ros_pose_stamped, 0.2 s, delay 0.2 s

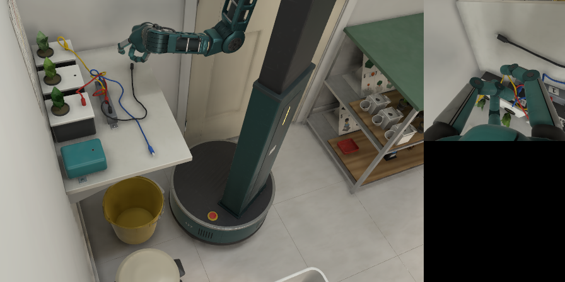R 370 238 112, 59 7 -80, -46 85 -26, 30, tips 0 27 115, 19 11 153, -19 11 153. Base. Camera -451 998 1060, 30 -54 -79, -78 -61 12
pose: {position: {x: 0.3699, y: 0.2382, z: 0.1118}, orientation: {x: -0.269, y: 0.910, z: -0.051, w: 0.310}}
gripper: {position: 0.0301}
thumb: {thumb_x: 0.0000, thumb_y: 0.0268, thumb_z: 0.1151}
index: {index_x: 0.0187, index_y: 0.0108, index_z: 0.1526}
middle: {middle_x: -0.0187, middle_y: 0.0108, middle_z: 0.1527}
base: {forward: 0.0000, left: 0.0000, turn_left: 0.000}

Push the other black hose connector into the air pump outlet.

pose: {position: {x: 0.3765, y: 0.2262, z: 0.0619}, orientation: {x: -0.340, y: 0.900, z: -0.217, w: 0.166}}
gripper: {position: 0.0299}
thumb: {thumb_x: 0.0000, thumb_y: 0.0269, thumb_z: 0.1151}
index: {index_x: 0.0188, index_y: 0.0106, index_z: 0.1526}
middle: {middle_x: -0.0186, middle_y: 0.0105, middle_z: 0.1530}
base: {forward: -0.0001, left: 0.0000, turn_left: 0.000}
